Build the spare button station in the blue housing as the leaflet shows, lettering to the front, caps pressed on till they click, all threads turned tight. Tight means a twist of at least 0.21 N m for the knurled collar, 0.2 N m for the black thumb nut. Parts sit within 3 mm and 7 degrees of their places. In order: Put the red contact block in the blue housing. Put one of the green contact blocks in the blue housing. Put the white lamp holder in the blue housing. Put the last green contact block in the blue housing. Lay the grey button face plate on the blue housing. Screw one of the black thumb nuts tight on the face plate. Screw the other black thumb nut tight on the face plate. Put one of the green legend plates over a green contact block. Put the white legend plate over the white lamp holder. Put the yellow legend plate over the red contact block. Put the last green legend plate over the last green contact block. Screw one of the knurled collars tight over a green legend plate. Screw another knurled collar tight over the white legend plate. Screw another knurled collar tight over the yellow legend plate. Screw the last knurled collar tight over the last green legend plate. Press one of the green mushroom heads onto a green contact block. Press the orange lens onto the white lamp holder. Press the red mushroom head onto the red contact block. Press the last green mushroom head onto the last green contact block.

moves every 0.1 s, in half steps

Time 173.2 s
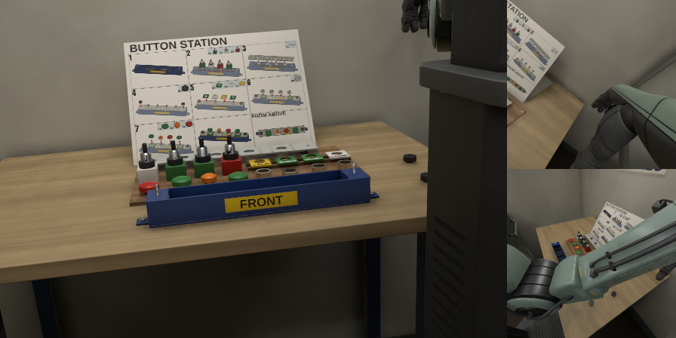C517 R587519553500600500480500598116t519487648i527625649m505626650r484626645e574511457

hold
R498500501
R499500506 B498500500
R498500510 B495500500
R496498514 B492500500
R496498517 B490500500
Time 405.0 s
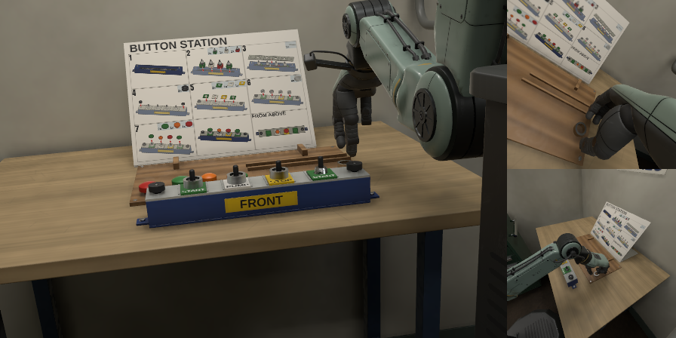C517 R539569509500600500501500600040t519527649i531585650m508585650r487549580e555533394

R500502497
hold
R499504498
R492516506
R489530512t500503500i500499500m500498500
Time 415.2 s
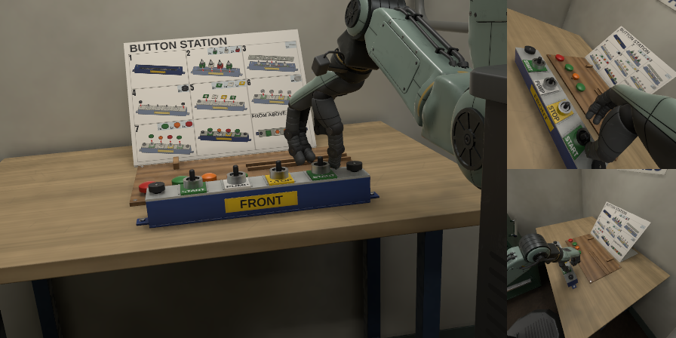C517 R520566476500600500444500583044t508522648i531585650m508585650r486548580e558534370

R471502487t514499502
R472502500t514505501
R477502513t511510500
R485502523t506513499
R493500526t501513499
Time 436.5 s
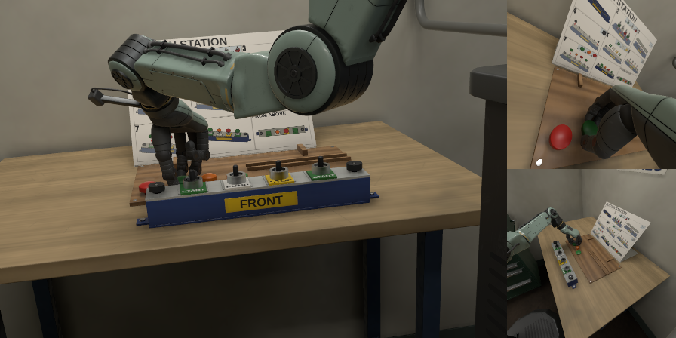C517 R458577497500600500537500593028t519532648i531578650m508580649r487549575e517520410

R502470493r500500497
R507452474500496500500r500501497
R515442449502494499500r500501497
R522444425502494499500
R526454409499494498500r500501497
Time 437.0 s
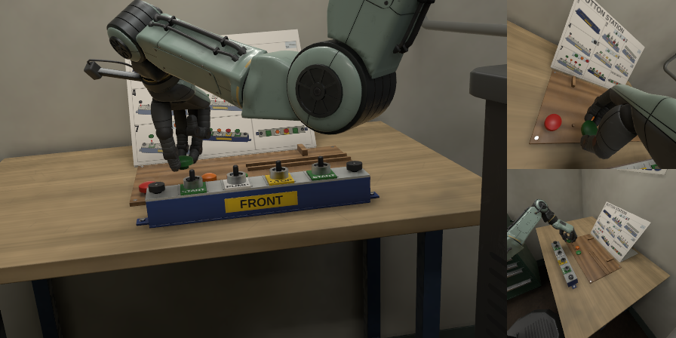C517 R462564485500600501534499594028t519532648i531577650m509580649r487550570e522524403

R528464402499494498500
R526472406499494498500
R522482423499494498500r500501499
R516490443
R509498467497498500500
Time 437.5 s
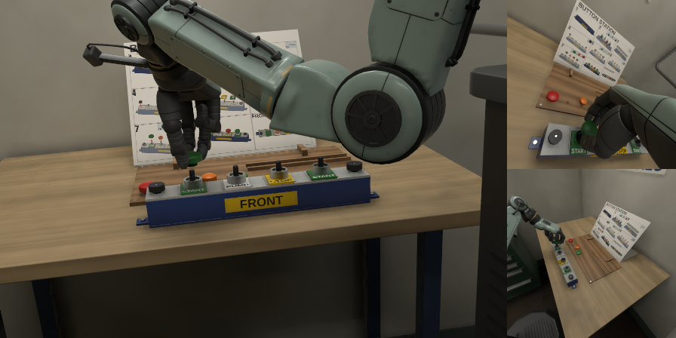C517 R468558465500600501529499596028t519532648i531577650m509580649r487551568e533530391

R503504485
hold
hold
R500502497
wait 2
R500502497
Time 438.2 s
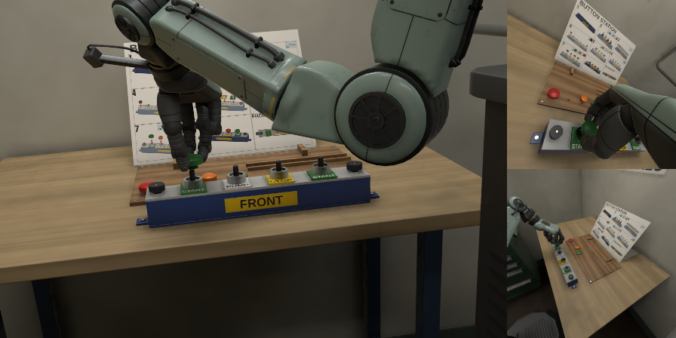C517 R468558464500600500529500596028t519532648i531577650m509580649r487551568e533530390

R500506497
R500508497
R500508497
R500508497
R500510497
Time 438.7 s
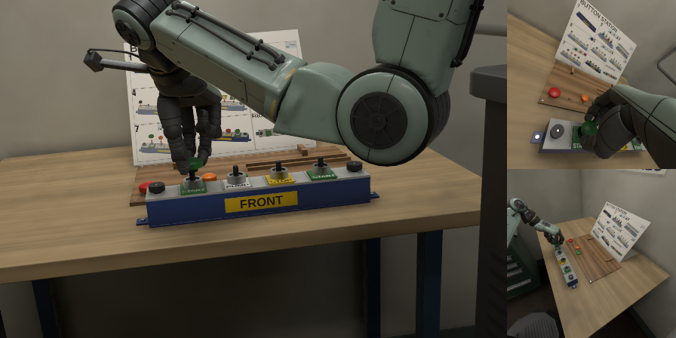C517 R468560464500600500529500596028t519532648i531577650m509580649r487551568e534531390

R500510497t504531489
R500508497
hold
hold
R500512497
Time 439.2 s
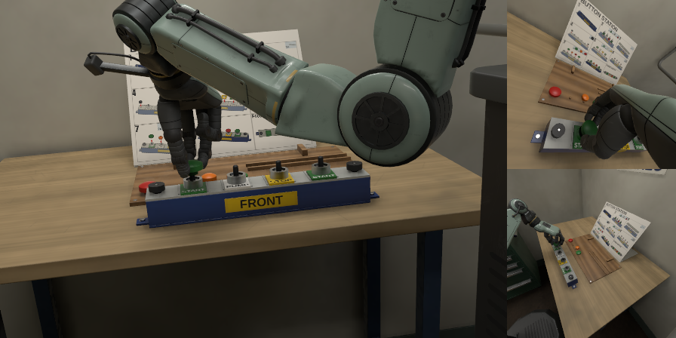C517 R468561464500600500529500596028t520532648i531578650m509580649r487551568e534531390

R500520497
R500526497
R500532497
hold
hold
R500522497
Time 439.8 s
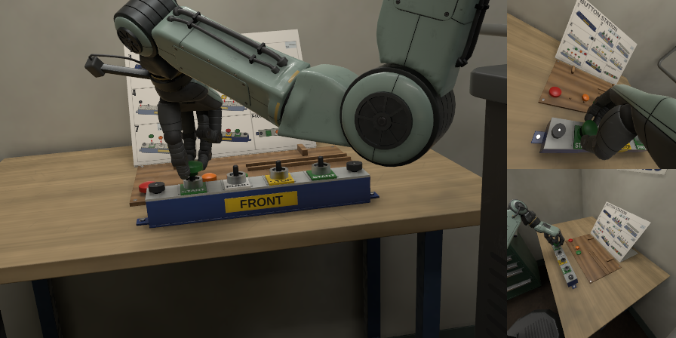C517 R468562464499600501529500596028t519532648i531577649m509579649r487551568e534531390

R500514497t502523494i498488497m499489497
R500506497t501508498i499496499m500496499
R500500497t500499500i500501500m501500500
R500500497m500500499
Rm500500499
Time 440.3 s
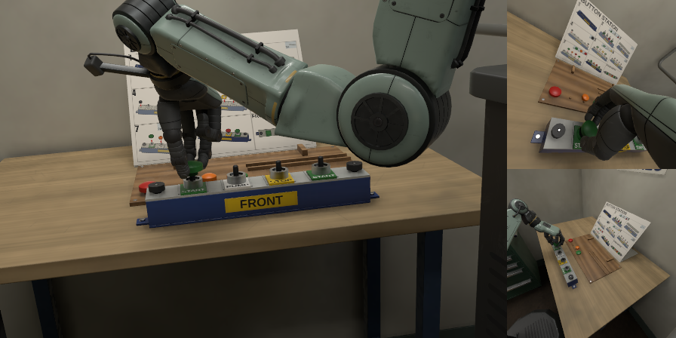C517 R468561464500600500529500596032t519530648i532579650m509581649r487551568e534531390

R500500497t500500499i500501500m500501500
Rt500498500i500503500m500503500
Rt500495500i500507500m500505500r500499503
Ri499507500m500505500r500498507
R500498497t500498501i499504500m500502501r500497508
R502482499r500499507
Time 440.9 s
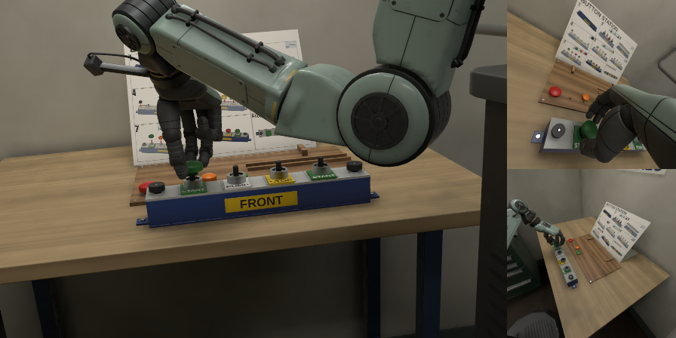C517 R468561464500600500529500596043t519525648i531587650m509587649r487549574e534531390

R502468506t500501500i500499500r500500506
R505472535t500504500i500496500m500496500
R511486564t501508499i500497500m499496499r500500501
R513504582500498500500t500500501i500499500m500499500
R514518589t500500501i500499500m500499500
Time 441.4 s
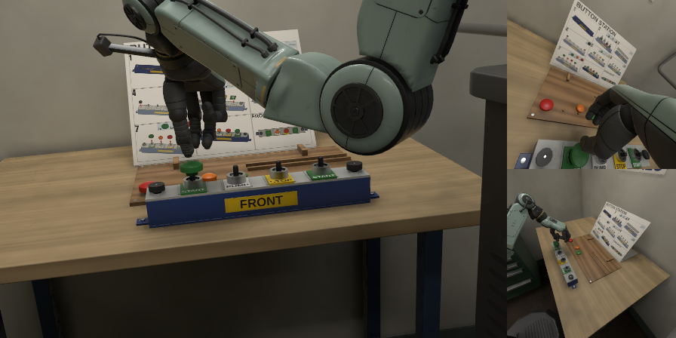C517 R469556477500600499528501596035t520530648i531584650m508583649r487549579e530529396

R514532587t500507499i500495499m500495499r500500499
R514542577t500501500i500499500m500499500r500500501
R510546556503498500500r500500501
R506548536
R503534516
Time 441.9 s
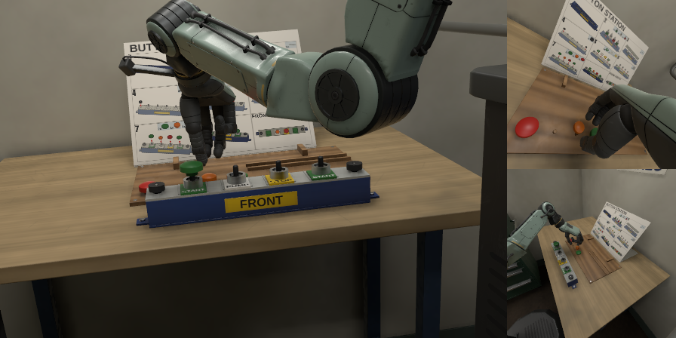C517 R472567496500600499527501596034t519530649i531582650m508582650r487549580e528526404

R501520502
hold
hold
hold
hold
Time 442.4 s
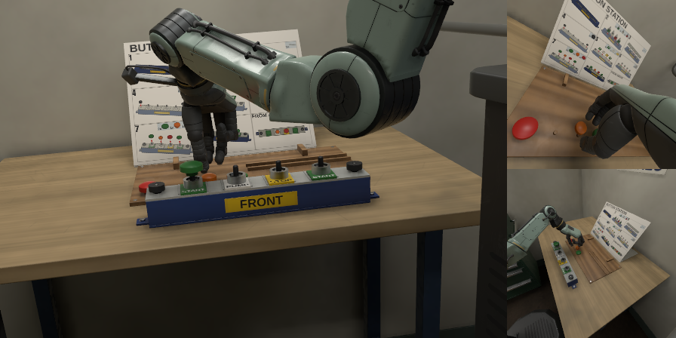C517 R472569497500600500527500596034t519530649i531583650m508582650r487549580e529526404

R496518508
R493532516t500502500i500499500m500498500
R495538512t500506500i500496500m500495500
R498536504
R502522499t500505500i500496500m500495500
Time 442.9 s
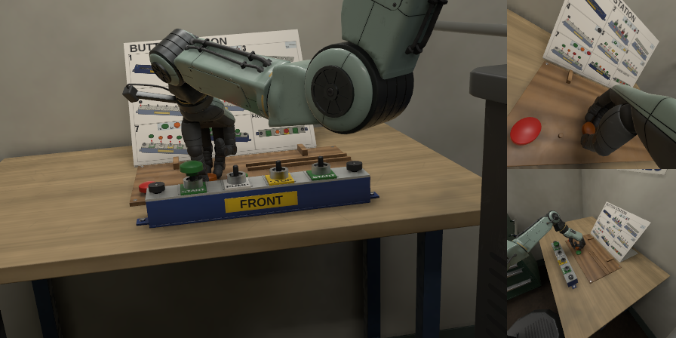C517 R470577500500600500527500596026t519534649i531579650m508578650r487549580e528525406

R503508497t500500499i500496500m500498500
Rt500499500i500496500m500501500
R500502497i500495500m500501500
Rt501507499i500499500m500496499r500500499
Rt502520495i499494498m499490497r500500496
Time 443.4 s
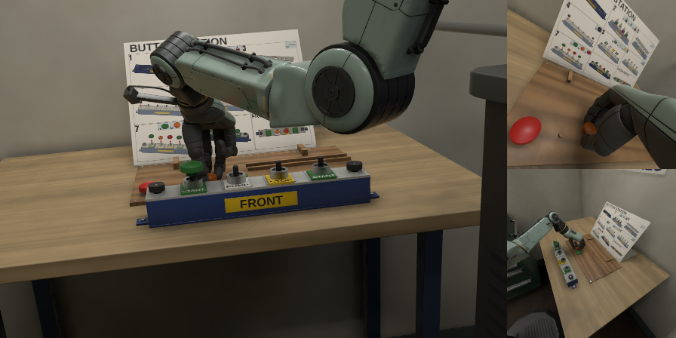C517 R471578500500600500527500596023t520535649i531575650m508577650r487549579e528525406

R500500497
R500490497i499493498r500500496
R502476496t502520494i498491497m500490496r500500497
R507460484t502522492i498490496m500489495r500500497
R515450465t502524492i498488496m500487495r500500497
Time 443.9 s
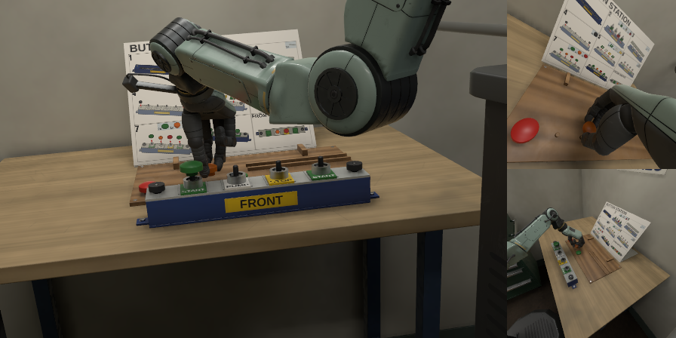C517 R472571498500600500527500596021t520537648i531576649m508576650r487549573e528526405

R524450444t502525491i498487496m499486495r500501497
R530456429t502528490i498486496m499485494r500501497
R535464420t503531488i498484495m499483493r500501497
R535472417r500501497
R535478420t503532488
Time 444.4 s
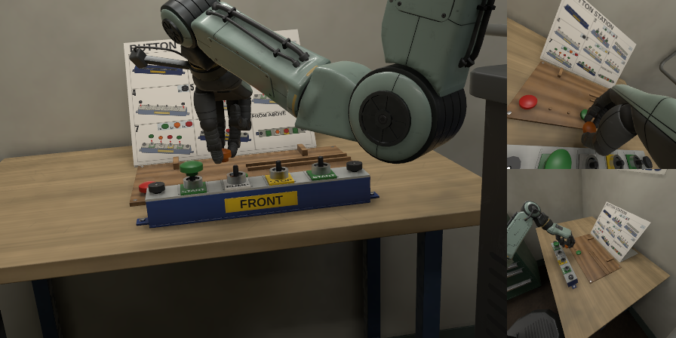C517 R481560478499600501527499596020t520537648i531575650m507576650r487550568e538531393

R532482425r500502499
R524488441
R517494460
R509502480
R502506490
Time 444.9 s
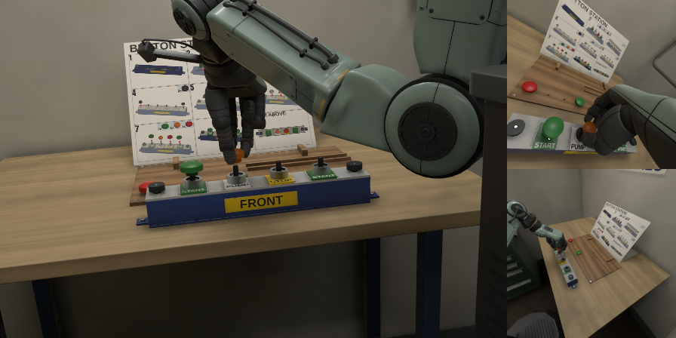C517 R486558467500600500527500596020t520537648i531575650m507576650r487552568e546533385

hold
R500502497
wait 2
R500502497
R498506494
R498508494
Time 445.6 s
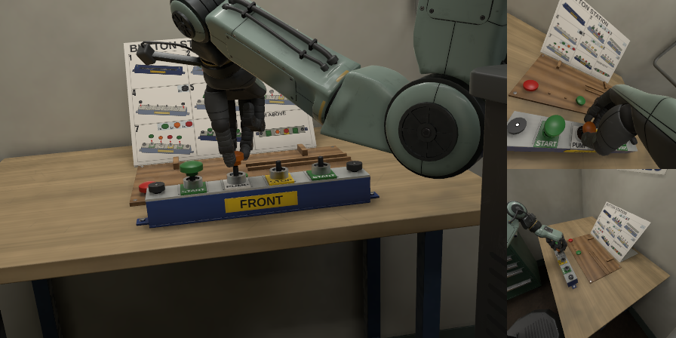C517 R486559466500600500527500596020t520537648i531575650m507576650r487552568e546533385

R501508494
R502508496
R500508497
R500512497
R500512497
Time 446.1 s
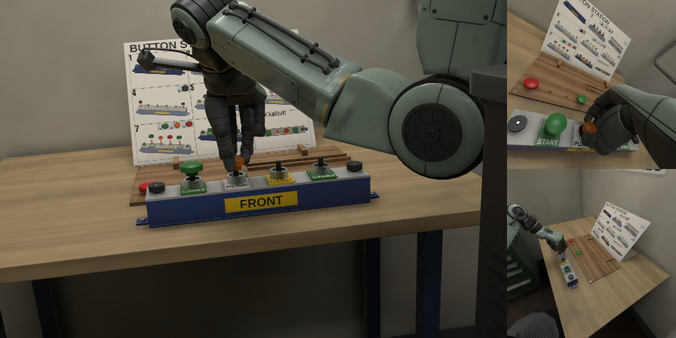C517 R486561466500600500527500596020t520537648i531575650m507576650r487552568e546533384

R500506497
R500506497
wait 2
R500512497
R500520497
R500526497
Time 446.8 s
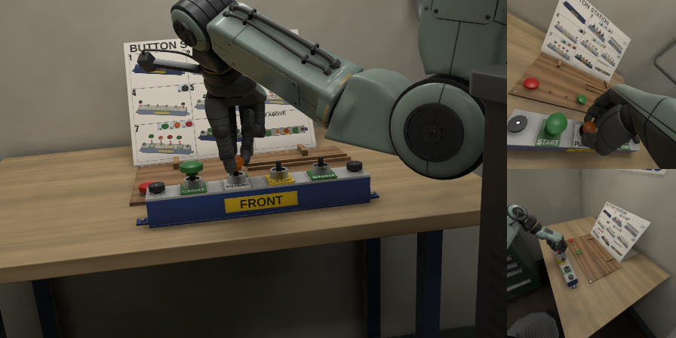C517 R486561466500600501527499596020t519537648i531574650m507576649r487552568e547533384

R500532497
hold
hold
R500522497
R500514497t503524492i498489497m500488496
R500506497t501508498i499496499m500496499
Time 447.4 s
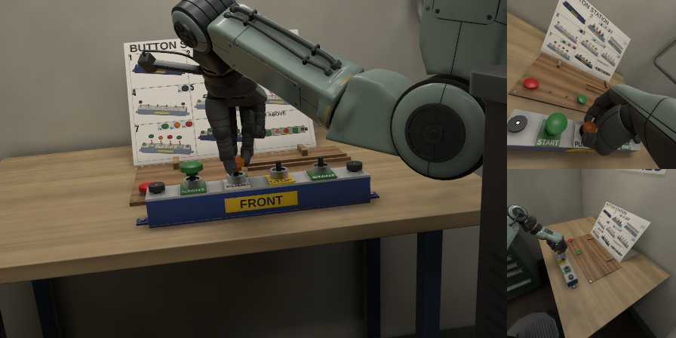C517 R486561466499600501527499596020t519537648i531574650m507576649r487552568e547533384

R500500497t500499500i500500499m500500499
R499500496i500501500m500500499
Rm500500499
Rt500500499m500501500
R500500497t500497500i500502500m500502500
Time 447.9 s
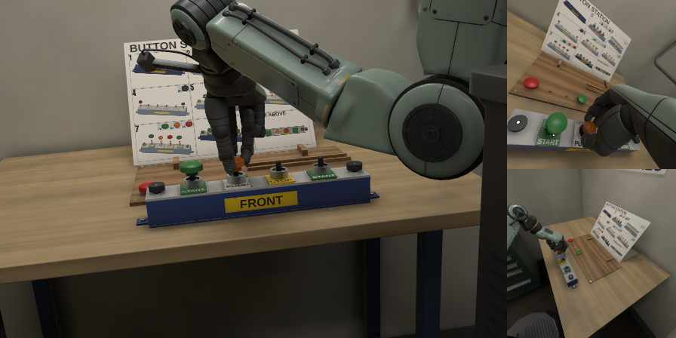C517 R486561466500600500527500596024t519535648i531577650m507578649r487552568e546533384

Rt500493500i500506500m500505500r500498503
Rt500495500i499507499m500506500r500497507
Ri499504500m501503500r500497508
R500498497i500501500m501500500r500499507
R499482498r500500505
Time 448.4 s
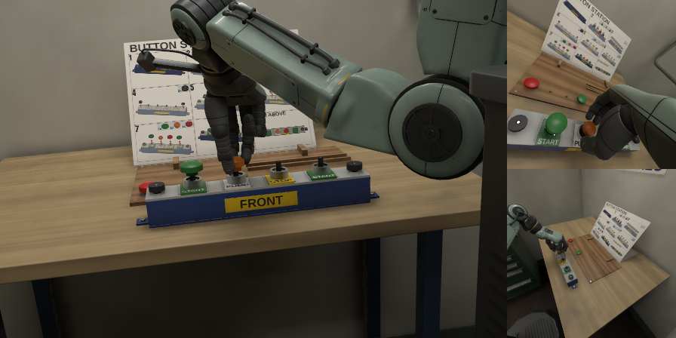C517 R486561466500600500527500596036t519529648i531584650m508584649r487549576e546533384

R490466503t500497500i500502500m500502500r500500503
R462466520t500496500i500503500m500504500
R434478536i500503500
R419494546
R414504550
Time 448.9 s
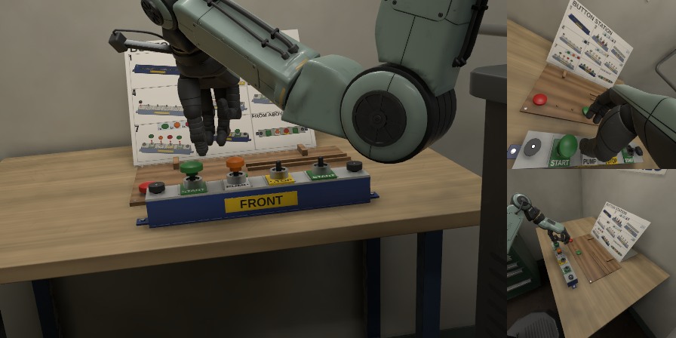C517 R473554473500600500527500596043t519526648i531587650m508587649r487549579e533530394

R413510548
R416516546
R417528544
R423540542
R443550531
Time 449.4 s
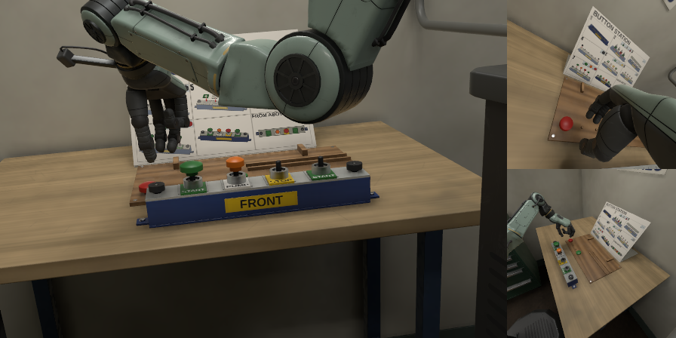C517 R449560486501600499527500596043t519525648i531587650m508587649r487549579e514520406

R466554518
R485542507
R497522500
R503510497
hold
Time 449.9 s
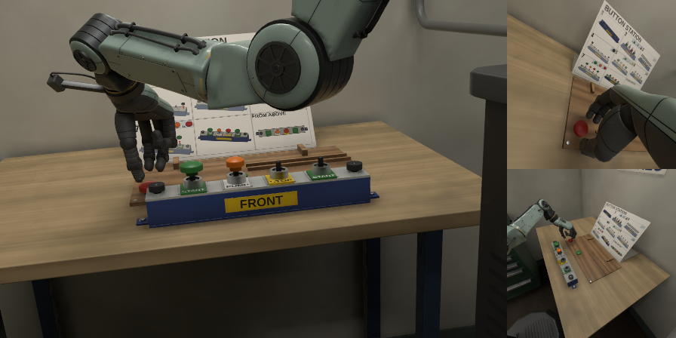C517 R444569489500600500527500596043t519525648i531587650m508587649r487549579e511518408

hold
hold
R498516507
R494532515t500501500i500499500m500499500
R496540514t500505500i500496500m500496500
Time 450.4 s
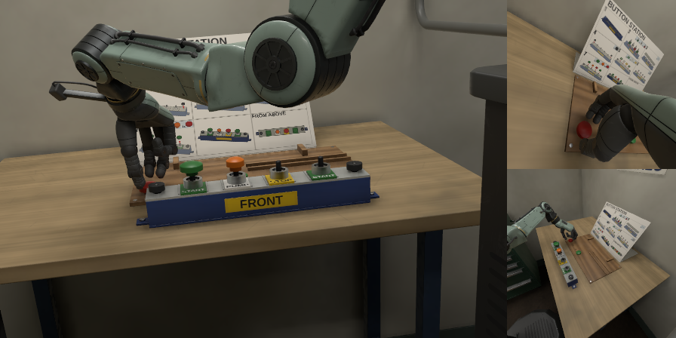C517 R443574492500600500527500596042t519526648i531586650m508586649r487549579e510517409

R497536505i500496500
R502522499i500496500m500496500
R502506496t500503500i500496500m500496500
Rt500499500i500496500m500496500
Rt500498500i500495500m500501500
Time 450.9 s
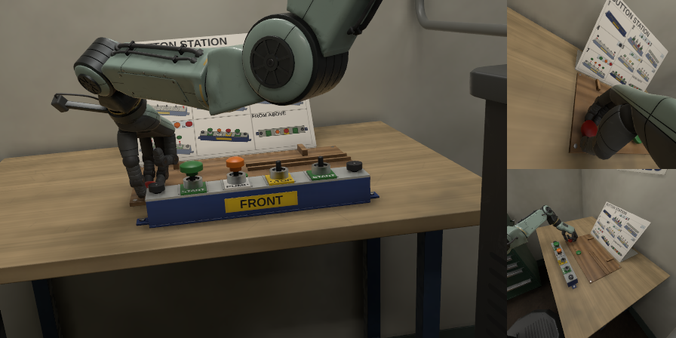C517 R443578492500600500527500596033t519529648i531580650m508581650r487549579e510517410

Rt501500500i499500500m500499500
Rt501513498i499495499m500494498r500500499
Rt502523494i498491497m499489496r500500496
Rt501519495i499491497m499491497
Rt502521494i499489496m499490496r500500496
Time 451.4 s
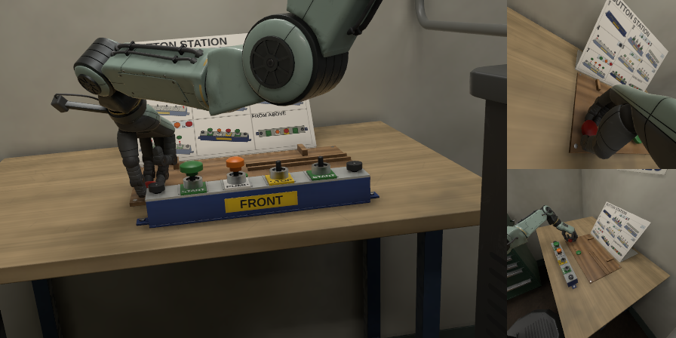C517 R443578492500600500527500596029t520532648i530579650m508580649r487549576e510517409

Ri499489497r500500497
Rr500500497
R502498496t501520495r500501497
hold
Rr500501497
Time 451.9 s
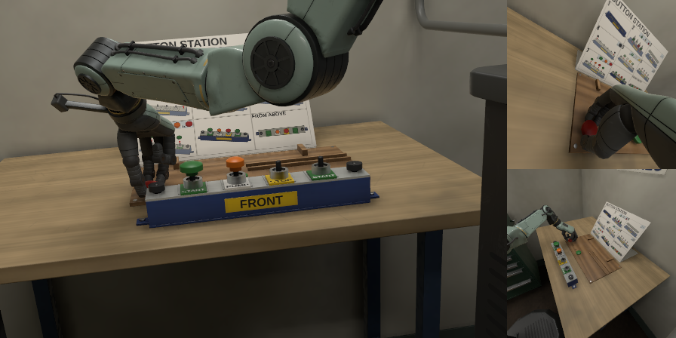C517 R443578492500600500527500596029t520532648i531579650m507580649r487550571e510517409

R503494497
R503482497r500501497
R512466493
R530450486
R552446478t501522494m500489497r499501499
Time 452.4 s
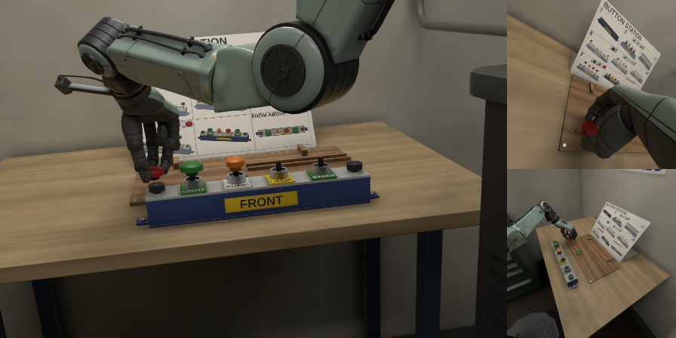C517 R448569490500600500527500596029t519532648i531579649m507580649r487551568e513519408

R571452470t502525492i498488496m500488496
R582462464t502528491i498486496m500486495r500501500
R586468463t503530490i498485495m500485494
R589472463
R588476462
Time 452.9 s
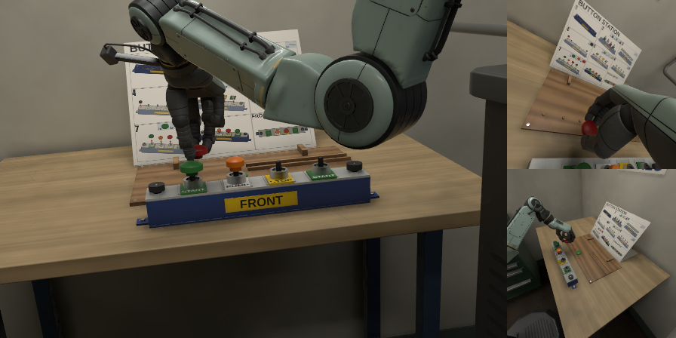C517 R471559482499600500527500596028t519532648i531578649m508580649r486552567e529528398

R590476462
R590476462
R590478462
R589480461
R582492464
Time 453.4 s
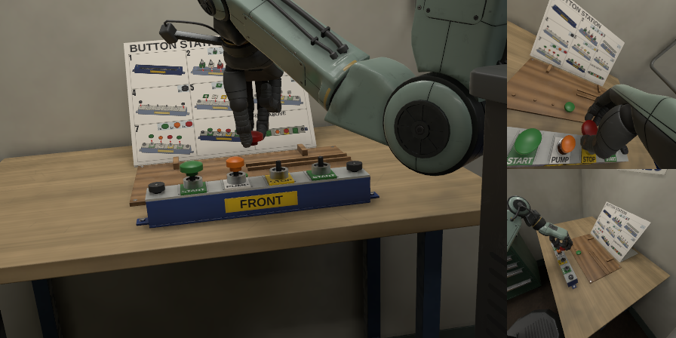C517 R495552472499600500527500596028t519532648i531578649m508580649r486552567e546533387

R568506470
R548514479
R522516489
R506512495
R500506497
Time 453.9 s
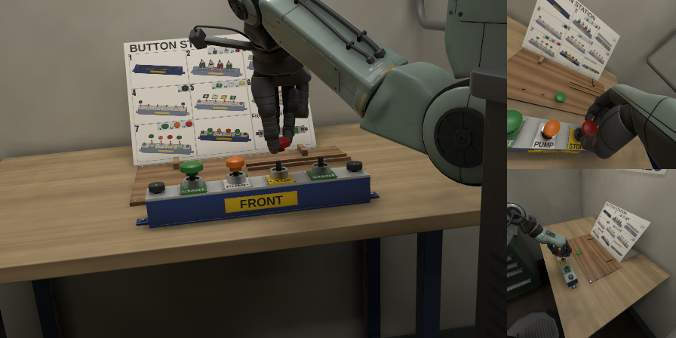C517 R504555469500600500527500596028t519532648i531578649m508580649r486552567e554534379

hold
hold
hold
R499506498
R499510498
R500512497
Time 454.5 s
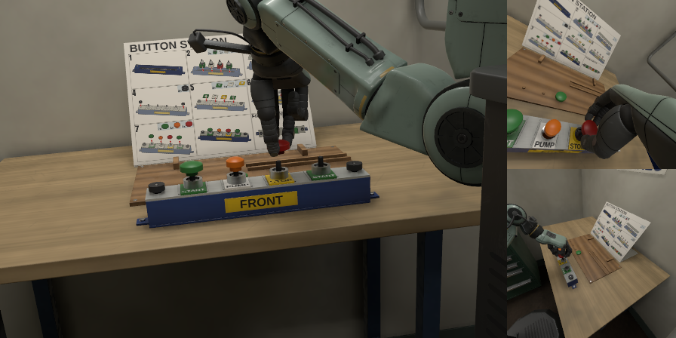C517 R504556469500600500527500596028t519532648i531578649m508580649r486552567e554534379

R500510497
R500510497
R500508497
hold
R500502497
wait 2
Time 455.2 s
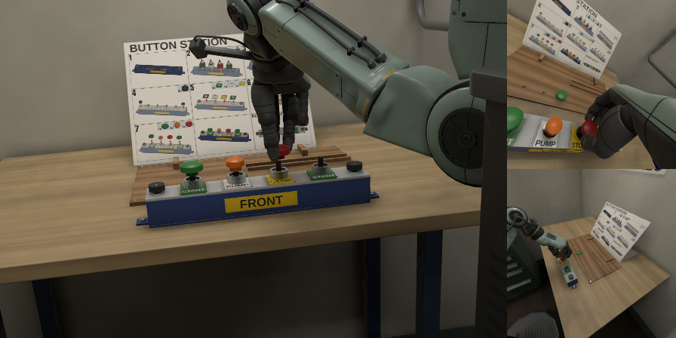C517 R504558469500600500527500596028t519532648i531578649m508580649r486552567e555534379

hold
hold
R499502498
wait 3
R500502497
R499504498
R497508497
R497510497
R500510497
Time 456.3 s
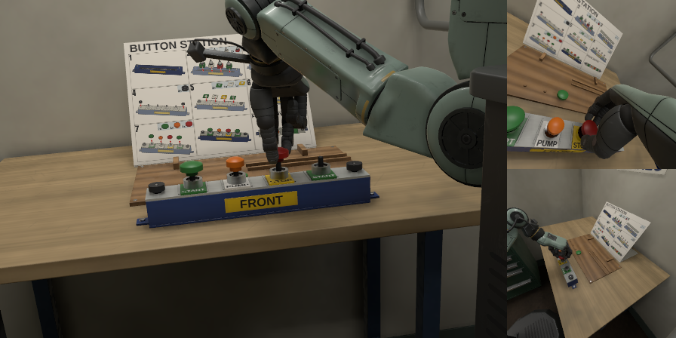C517 R503560469500600500527500596028t519532648i531578649m508580649r486552567e555534378

R500508497
R500510497
R500510497
R500508497
hold
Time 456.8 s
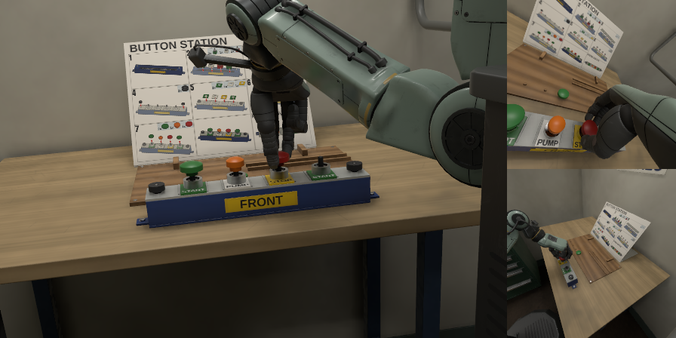C517 R503561469500600500527500596028t519532648i531578649m508580649r486552567e556534378

hold
R500512497
R500518497
R500524497i498487496
R500530497
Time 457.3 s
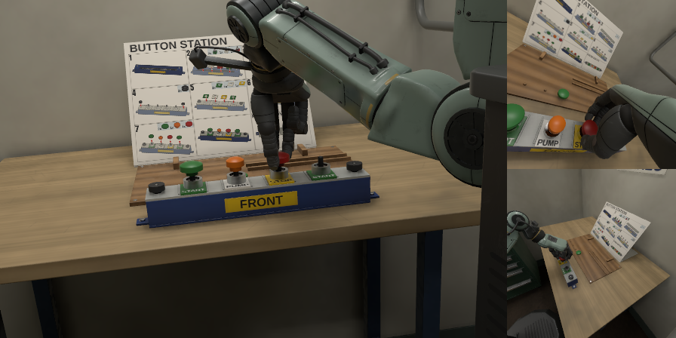C517 R503562469500600501527499596028t519532648i531578649m508580649r486552567e556534378

hold
R499528496
hold
hold
R500520497
R500512497t503523493i498490497m499489496
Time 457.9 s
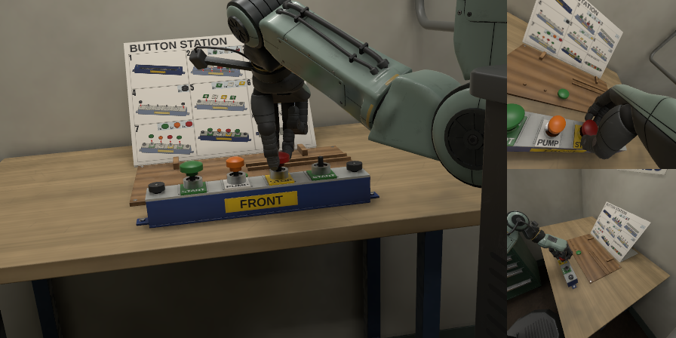C517 R503562469499600501527500596028t519532648i531578649m508580649r486552567e556534378

R500506497t501508498i499496499m500496499
R500500497t500499500i501500500m501500500
R500498497i500501500m501500500
R499498496m500501500
Rt500500499i499501500
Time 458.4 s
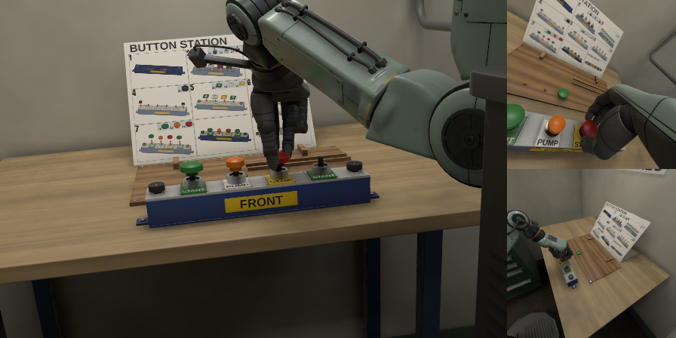C517 R503561469500600500527500596033t519530648i531581650m509583649r486552567e555534378

Rt500498500i500502500m500502500
Rt500496500i500504500m500503499
Rm500503499
R500498497i500502500m500502500r500499502
R500486500i500501500r500498506
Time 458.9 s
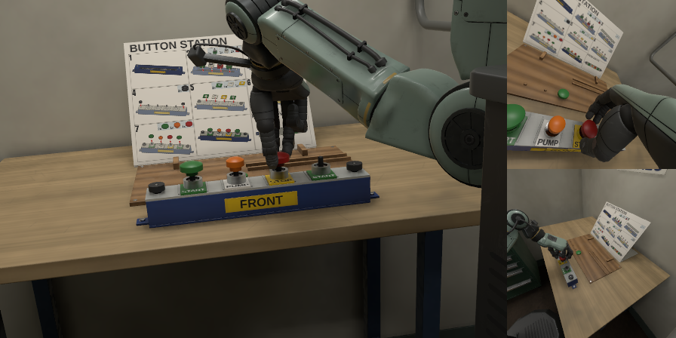C517 R503560469500600500527500596040t519527648i531585650m508586649r486551569e555534378

R497474505t500499501i500501500r500499506
R482478528m500500501r500499507
R465494552r500499506
R455510568t501500500i500501500r500498505
R455522571
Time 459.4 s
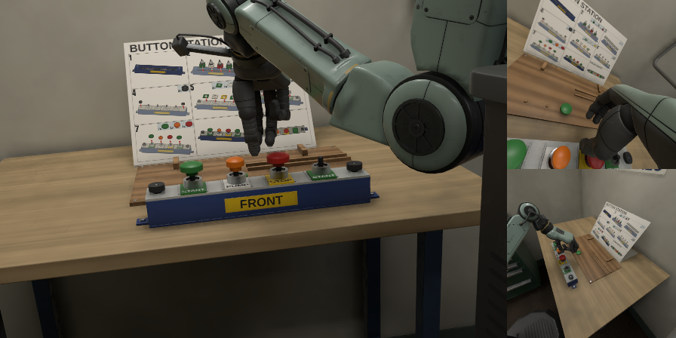C517 R495558482500600499527500596042t519526649i531586650m509587650r487549579e546533388

R458530568
R458536563
R468540547
R480540529
R492530512
